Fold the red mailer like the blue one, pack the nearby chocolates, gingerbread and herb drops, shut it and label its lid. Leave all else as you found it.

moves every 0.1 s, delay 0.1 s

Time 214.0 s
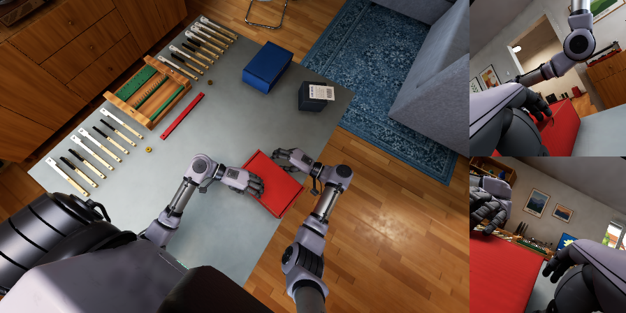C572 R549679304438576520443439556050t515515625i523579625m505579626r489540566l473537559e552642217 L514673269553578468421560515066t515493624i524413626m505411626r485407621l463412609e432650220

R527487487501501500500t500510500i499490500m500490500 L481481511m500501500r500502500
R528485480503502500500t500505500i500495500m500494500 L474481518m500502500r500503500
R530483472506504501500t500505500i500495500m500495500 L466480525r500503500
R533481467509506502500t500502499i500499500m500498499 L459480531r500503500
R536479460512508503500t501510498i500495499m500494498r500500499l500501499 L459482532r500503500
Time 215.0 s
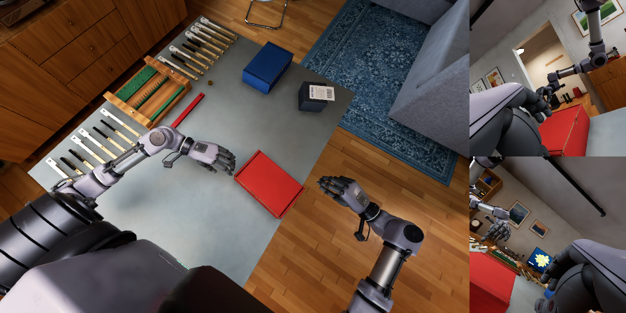C572 R585658269444561556459421545014t516534623i522563625m505562624r489540565l473538558e581635165 L489657287553579468421559515065t515493624i524413626m505413626r486413621l464413609e383630258

hold
Rr500500501
R500501499i500501500
hold
hold
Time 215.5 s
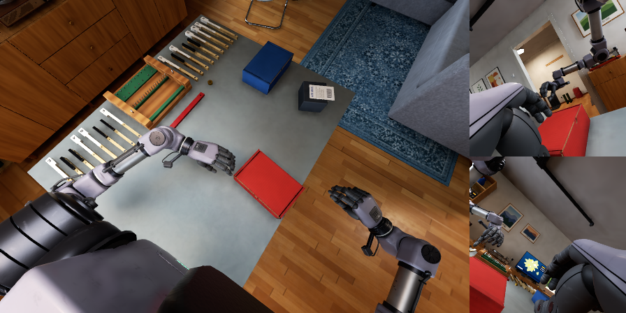C572 R587656267445558560461418543023t515528624i522566625m505566625r489540566l473538560e582635164 L489658287553578468421560515065t515493624i524413626m505413626r486413621l464413609e383631258

B505499501
B515497503
B526494506
B536493508
B544491510
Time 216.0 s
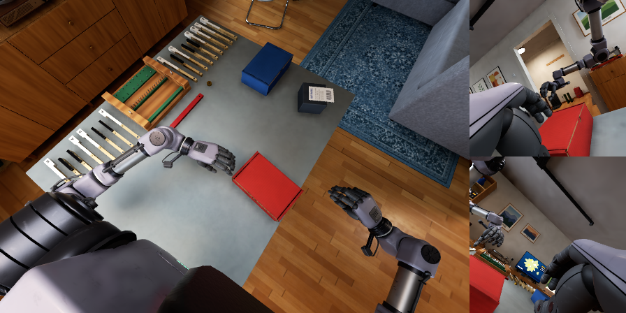C572 R587656267445558560461418543023t515528624i522566625m505566625r489540566l473538560e584635166 L489658287553578468421560515065t515493624i524413626m505413626r486413621l464413609e384630259

B553490511
B559489513
B565488514
B568487515
B571487515
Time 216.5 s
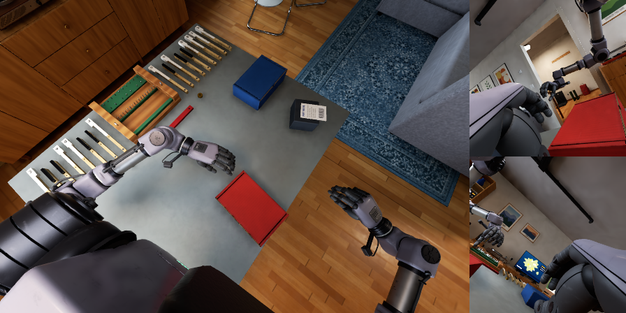C572 R587656267445558560461418543023t515528624i522566625m505566625r489540566l473538560e585635167 L489658287553578468421559515065t515493624i524413626m505413626r486413621l464413609e385630260

B570487515
B570487515
B567487515
B563488514
B558489513
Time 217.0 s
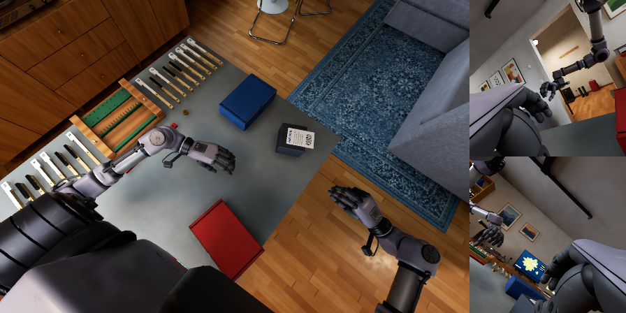C572 R587656267444558560461418543023t515528624i522566625m505566625r489540566l473538560e585635167 L489658287553578468421560515065t515493624i524413626m505413626r486413621l464413609e385631260

B550491511
B542492509
B533493507
B523495505
B513497503
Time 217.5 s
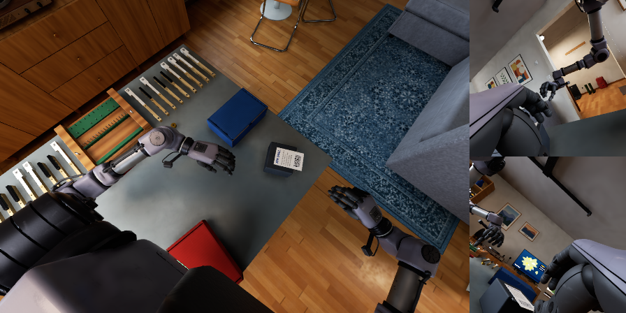C572 R587656267445558560461418542023t515528624i522566625m505566625r489540566l473538560e583635165 L489658288553578468421560515065t515493624i524413626m505413626r486413621l464413609e383631258

hold
hold
hold
hold
hold
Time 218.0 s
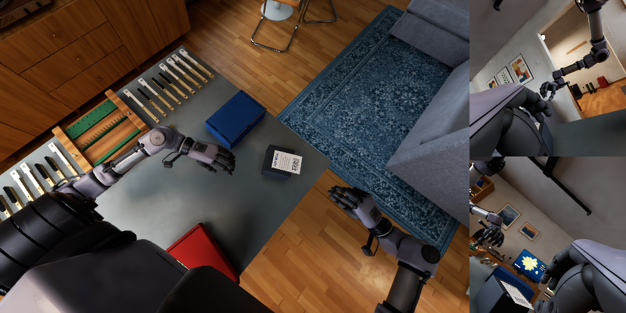C572 R587656267445558560461418543023t515528624i522566625m505566625r489540566l473538560e582635164 L489658287553578468421559515065t515493624i524413626m505413626r486413621l464413609e383631258

hold
hold
R491512525506496506500
R482524549512493512500
R475527558513490513500
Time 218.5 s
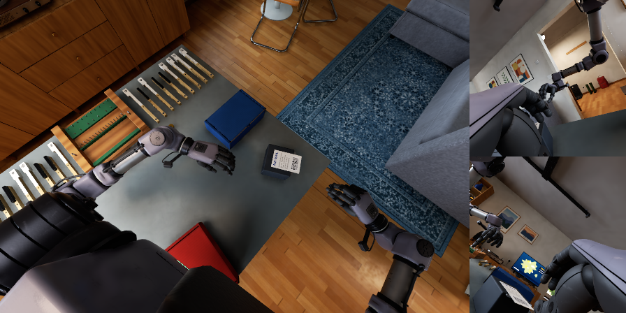C572 R583660276437548561466412534023t515528624i522566625m505566625r489540566l473538560e577640179 L489658287553578468421560515065t515493624i524413626m505413626r486413621l464413609e383631258

R478523546510490510500
R482521531506492506500
R483523521
R487519511500499501500
R494511503
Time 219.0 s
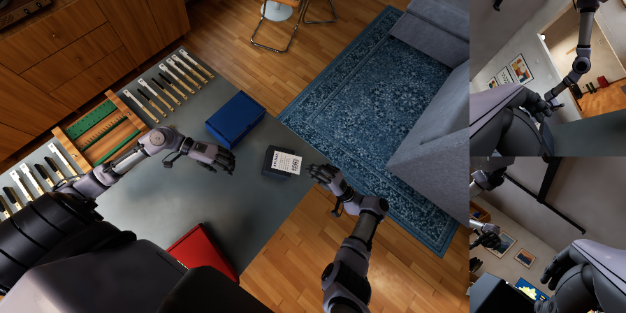C572 R573671291426534558473406521023t515528624i522566625m505566625r489540566l473538560e574637208 L489658288553579468421559515065t515493624i524413626m505413626r486413621l464413609e383631258

hold
hold
hold
R495501504t500503500i500497500m500497500
R489501509t500505500i500496500m500496500
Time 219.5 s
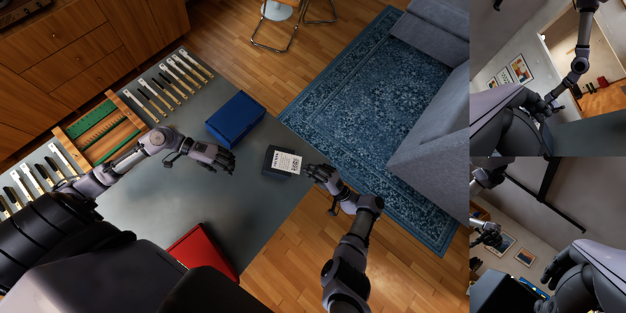C572 R572672292426534558473406522022t515529624i522566625m505565625r489540566l473538560e573637209 L489658287553578468421560515065t515493624i524413626m505413626r486413621l464413609e383631258

R485501512i500496500m500496500
R486501512500499500500t500503499i500499499m500499499r500500499l500500499
R487501511t500499500i500499500m500499500
R488501511t500501500i500499500m500499500
R491501507t501507498i500496499m500497499r500500498l500500499
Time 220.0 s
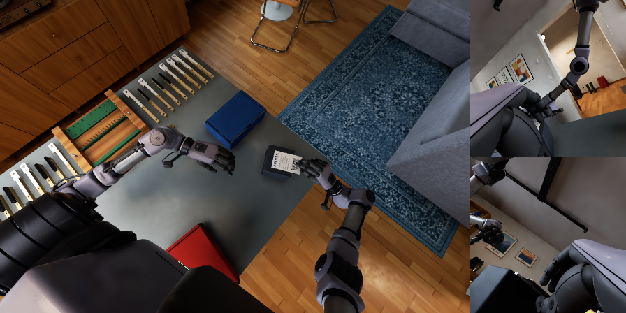C572 R565672298426534558473406521014t515532624i522562625m505561625r489540566l473538559e569638212 L489658288553579468421559515065t515493624i524413626m505413626r486413621l464413609e383631258

Rt501512496i500494498m500495498r500500497l500500497
Rt500498500i500501500m500501500r500500501l500500501
Rt500499501i500501501m500500501r500500501l500500501
Rt499493503i500504502m500502502r500500502l500500502
Rt499499502i500498501m500497501r500500501
